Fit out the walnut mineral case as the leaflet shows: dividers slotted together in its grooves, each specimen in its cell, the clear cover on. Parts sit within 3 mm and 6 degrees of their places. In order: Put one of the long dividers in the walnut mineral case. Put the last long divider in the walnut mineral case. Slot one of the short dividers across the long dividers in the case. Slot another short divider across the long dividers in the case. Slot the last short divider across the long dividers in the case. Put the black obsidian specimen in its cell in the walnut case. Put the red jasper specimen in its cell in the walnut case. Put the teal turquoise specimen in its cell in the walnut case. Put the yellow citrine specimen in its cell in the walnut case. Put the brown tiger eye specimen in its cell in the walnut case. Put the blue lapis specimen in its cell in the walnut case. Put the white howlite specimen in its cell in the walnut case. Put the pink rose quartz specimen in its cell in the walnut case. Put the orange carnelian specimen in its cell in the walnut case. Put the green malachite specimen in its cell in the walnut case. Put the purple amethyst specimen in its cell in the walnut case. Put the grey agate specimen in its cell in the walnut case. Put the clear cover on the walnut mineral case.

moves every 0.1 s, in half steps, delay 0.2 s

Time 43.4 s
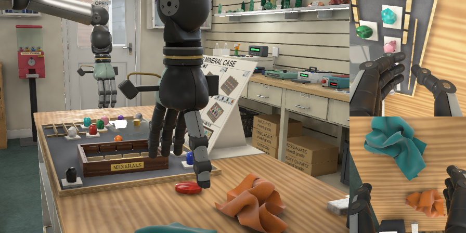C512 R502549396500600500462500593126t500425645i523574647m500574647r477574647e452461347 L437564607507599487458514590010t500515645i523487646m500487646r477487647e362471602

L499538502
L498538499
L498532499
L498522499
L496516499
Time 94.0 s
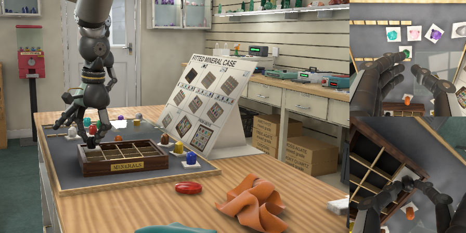C512 R446569499492600505412491547018t500482645i523603629m500517648r477603629e472460435 L438549582500600500595500530010t500515645i523487646m500487647r477487647e369455597

hold
hold
R497500498
hold
Lt500501500i500499500r500499500
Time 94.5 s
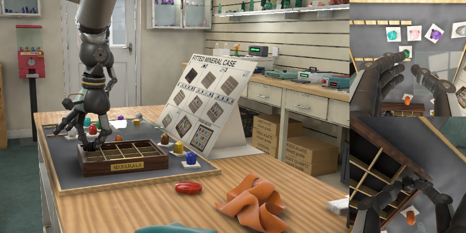C512 R446571499492600505413491548018t500482645i523603629m500517648r477603629e472461435 L438549582500600500595500530010t500515645i523487646m500487647r477487647e369455597

Lt500509503i500487504m500491503r500487504
Lt500529507i500459505m500472506r500459505
Lt500547504i500433496m500452503r500434496
Lt500552497i500432484m500450497r500432484
Lt500538494i500456483m500465494r500455483
Lt500523494i500478487r500478487
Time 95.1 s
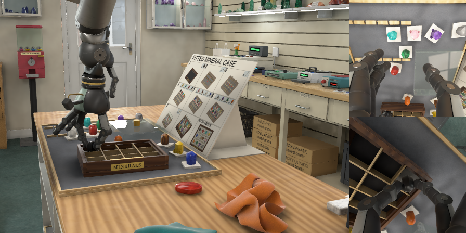C512 R446571499492600505413491548018t500482645i523603629m500517648r477603629e472461435 L438549582500600500595500530092t500554651i523425647m500444652r477426647e369455597

Li500487491r500491493
Lt500504498i500490492r500496496
Rt500500499m500497499 Lt500499499m500501499r500491493
Rt500500499m500499500 L498500496500496500500t500495499m500505499
Rt500501500m500501500 L497504490500492500500t500492500m500508500
